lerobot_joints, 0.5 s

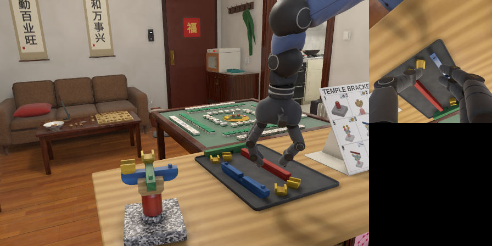R joints 109 20 -116 118 -67 -2 127, 660 -12 123, 15 -1 -99, 52 85 7, 39, tips 0 -31 176, 15 30 178, -15 30 178. Torso joints 691. Base. Camera 61 411 430, 92 -28 -27, -30 -95 -4
{"j1.pos": 108.8, "j2.pos": 19.8, "j3.pos": -115.8, "j4.pos": 118.4, "j5.pos": -66.7, "j6.pos": -2.0, "j7.pos": 127.4, "grip.pos": 26, "thumb_x.pos": 0.0, "thumb_y.pos": -31.3, "thumb_z.pos": 176.2, "index_x.pos": 15.2, "index_y.pos": 30.0, "index_z.pos": 178.0, "middle_x.pos": -15.2, "middle_y.pos": 30.2, "middle_z.pos": 178.1, "t1.pos": 690.8, "forward.pos": 0.0, "left.pos": 0.0, "turn_left.pos": 0.0}

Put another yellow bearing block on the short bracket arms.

{"j1.pos": 105.4, "j2.pos": 23.2, "j3.pos": -118.5, "j4.pos": 117.5, "j5.pos": -65.1, "j6.pos": -2.7, "j7.pos": 125.3, "grip.pos": 25, "thumb_x.pos": 0.0, "thumb_y.pos": -31.4, "thumb_z.pos": 176.1, "index_x.pos": 15.2, "index_y.pos": 29.8, "index_z.pos": 177.9, "middle_x.pos": -15.2, "middle_y.pos": 30.3, "middle_z.pos": 178.1, "t1.pos": 690.7, "forward.pos": -0.2, "left.pos": 0.0, "turn_left.pos": 0.0}
